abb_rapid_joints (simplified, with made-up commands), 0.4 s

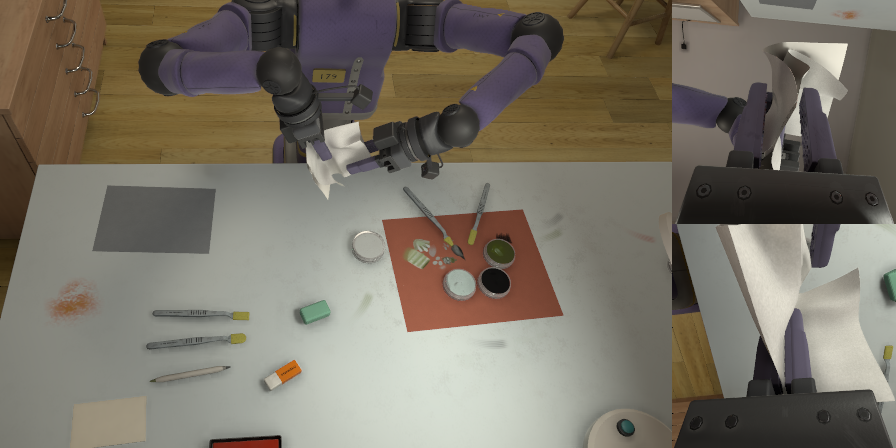R joints 112 43 -73 105 -66 88 -23, 360 -56 222, 5 42 -90, 100 0 6, 2. L joints 136 38 -124 101 -10 47 106, 371 -5 212, -10 -81 -57, 99 -12 0, 22. Torso joints 245. Camera 983 -156 958, -54 12 -83, 8 99 9
T_ROB_R: MoveAbsJ [111.9,43.2,-72.7,105.3,-66.3,87.7,-22.8], v10, fine, tool0;
T_ROB_R: g_MoveTo 1.8;
T_ROB_L: MoveAbsJ [135.8,38.5,-123.8,101.0,-9.7,46.8,106.0], v10, fine, tool0;
T_ROB_L: g_MoveTo 22.5;
Set_torso [245.0];

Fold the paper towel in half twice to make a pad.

T_ROB_R: MoveAbsJ [111.9,43.1,-72.8,105.3,-66.2,87.8,-22.8], v10, fine, tool0;
T_ROB_R: g_MoveTo 0.0;
T_ROB_L: MoveAbsJ [134.4,39.2,-123.1,101.2,-9.1,46.3,104.9], v20, fine, tool0;
T_ROB_L: g_MoveTo 59.7;
